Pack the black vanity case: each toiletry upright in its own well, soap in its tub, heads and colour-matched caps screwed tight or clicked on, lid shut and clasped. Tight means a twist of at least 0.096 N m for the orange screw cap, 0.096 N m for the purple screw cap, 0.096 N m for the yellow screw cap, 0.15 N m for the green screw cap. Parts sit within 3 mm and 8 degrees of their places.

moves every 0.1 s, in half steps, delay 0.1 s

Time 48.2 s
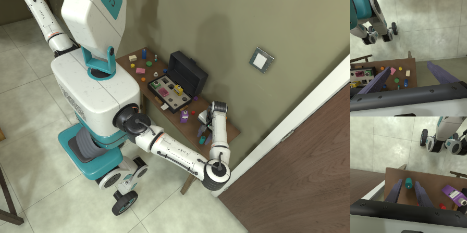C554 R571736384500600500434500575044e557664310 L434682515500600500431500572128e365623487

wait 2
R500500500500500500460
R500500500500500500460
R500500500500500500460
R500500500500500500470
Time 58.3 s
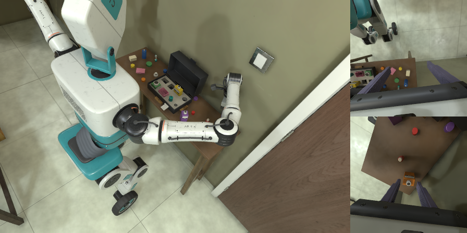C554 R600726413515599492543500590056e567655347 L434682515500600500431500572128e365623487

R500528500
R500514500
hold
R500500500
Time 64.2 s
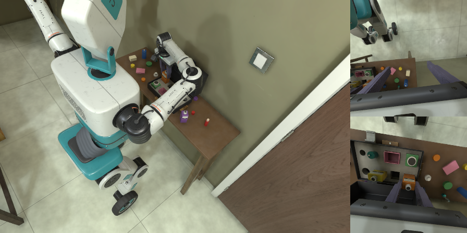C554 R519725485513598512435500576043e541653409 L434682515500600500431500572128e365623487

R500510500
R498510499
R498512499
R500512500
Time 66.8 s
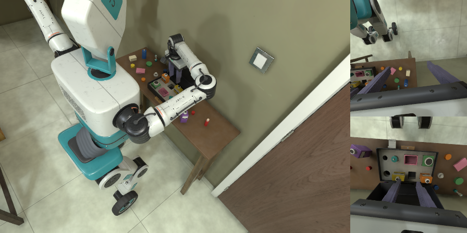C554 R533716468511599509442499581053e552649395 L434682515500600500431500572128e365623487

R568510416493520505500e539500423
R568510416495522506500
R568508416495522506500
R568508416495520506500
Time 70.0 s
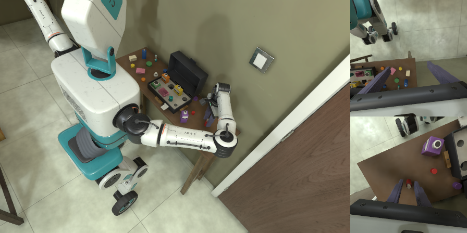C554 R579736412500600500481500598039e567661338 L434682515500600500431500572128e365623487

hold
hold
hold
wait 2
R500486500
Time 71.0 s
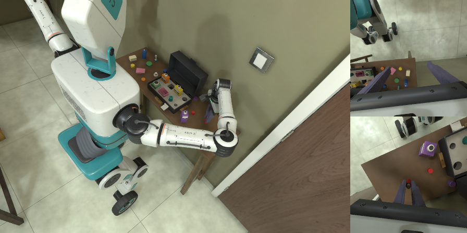C554 R577729413500600500484500599017e567659338 L434682515500600500431500572128e365623487

R428474544500534500500e502476542
R418482550500544500500
R417480551502550501500
R416482553500552503500
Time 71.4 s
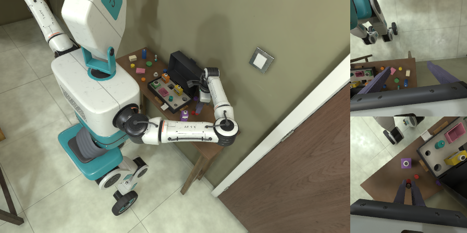C554 R562723423501600500512500599017e567654346 L434682515500600500431500572128e365623487

R414484552500550503500
R418484550500546500500
R424488546500540500500
R440508536502528501500
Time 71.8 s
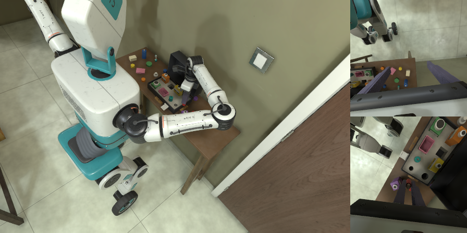C554 R545720432500600499543500590017e566650361 L434682515500600500431500572128e365623487

R461528525502516501500
R481536513e498508519
R493532505
R497518500
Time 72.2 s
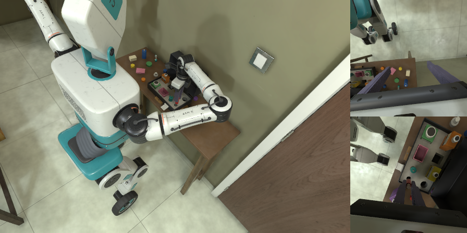C554 R536725438500600500556500583017e564650369 L434682515500600500431500572128e365623487

hold
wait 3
R502502501
R502508501
R499512502
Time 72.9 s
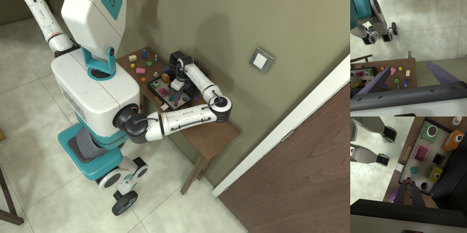C554 R536726438500600500556500583017e564651369 L434682515500600500431500572128e365623487

R497512500501500498500
R498510499
R500510500
R502512501
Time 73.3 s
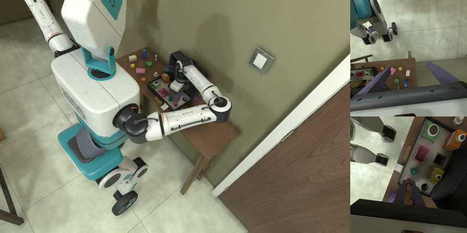C554 R535729439501600500556499583017e565652370 L434682515500600500431500572128e365623487

R502512501
R500510500
R500510500
R500512500
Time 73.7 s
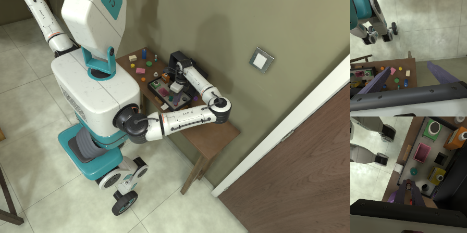C554 R536731439501600500556499583017e565654370 L434682515500600500431500572128e365623487

R500512500
R500512500
R500510500
R500510500
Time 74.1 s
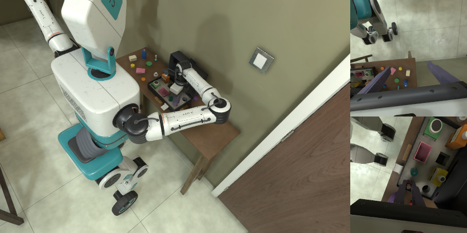C554 R536734439500600500556499583017e565655370 L434682515500600500431500572128e365623487

R500508500
hold
hold
R500500500500500500511
hold
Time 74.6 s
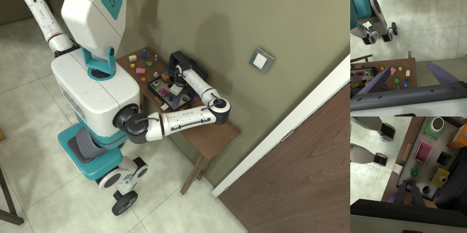C554 R536736439501600500556499583017e565656370 L434682515500600500431500572128e365623487

hold
hold
hold
R500496500
R500486500
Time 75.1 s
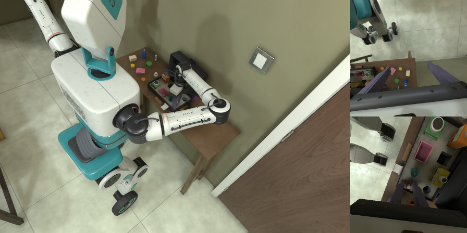C554 R536736439501600500556499583028e565656370 L434682515500600500431500572128e365623487

R500472500
R500460500
R500460500
R500470500
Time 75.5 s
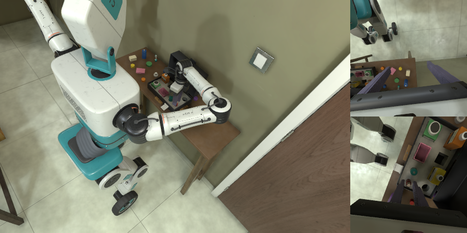C554 R536730439501600501556499583028e565653370 L434682515500600500431500572128e365623487

R500484500
R500494500
hold
hold
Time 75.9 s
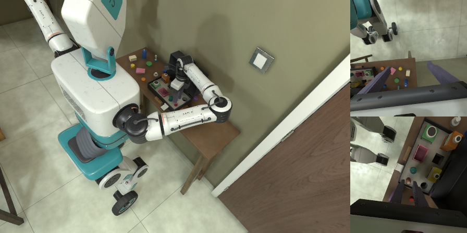C554 R536726439501600500556499583028e564651369 L434682515500600500431500572128e365623487

R501500498500502500528
R506496489500510500500
R512490476500522500500
R521482458500546500500e508486449
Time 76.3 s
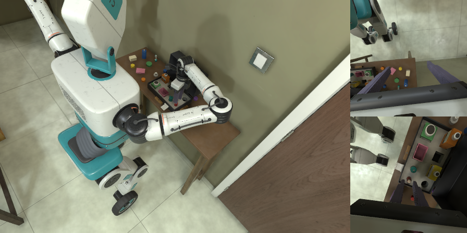C554 R536725438501600500558499581028e565651368 L434682515500600500431500572128e365623487

R528476446499568502500e506482438
R532474441499580502500e504484431
R531476443499580502500
R528482450500564500500
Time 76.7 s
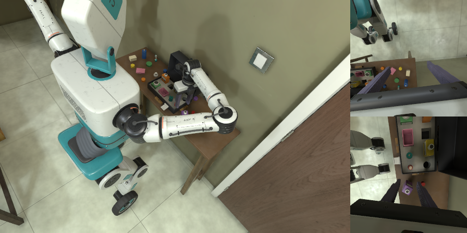C554 R543720425500600500592500539056e566648356 L434682515500600500431500572128e365623487

R521490458500546500500
R513506474497524500500
R505518491497508500500
R501516498
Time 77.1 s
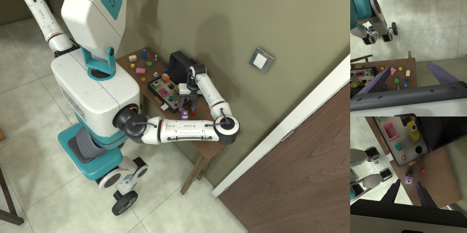C554 R547719418500600501599500511056e566648345 L434682515500600500431500572128e365623487

hold
R500500500
hold
hold
R500510500
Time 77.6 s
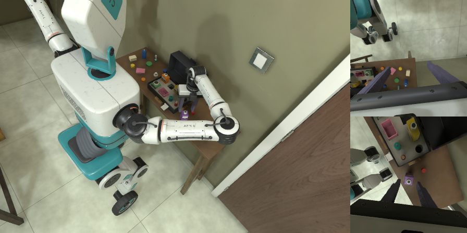C554 R547721418500600500599500511056e566649345 L434682515500600500431500572128e365623487

R500522500500502500500
R500538500
R499546502
R500538500
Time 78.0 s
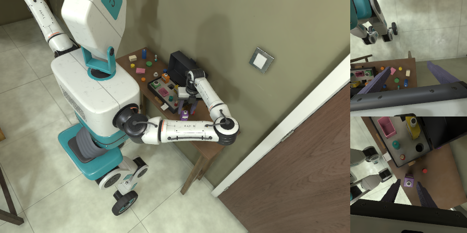C554 R547727418500600500600500510056e567651346 L434682515500600500431500572128e365623487

R500528500
R500514500
R500504500
hold
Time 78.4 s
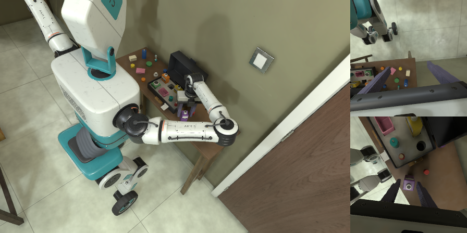C554 R547732418500600500600500510056e567654346 L434682515500600500431500572128e365623487

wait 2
R500500500501500498460
R500500500501500498460
R500500500500500500460
hold
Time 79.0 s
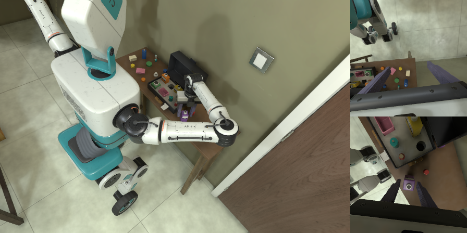C554 R547732418500600500600500510056e567654346 L434682515500600500431500572128e365623487

R500500500500500500460
R500500500500500500465
hold
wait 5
R500484500
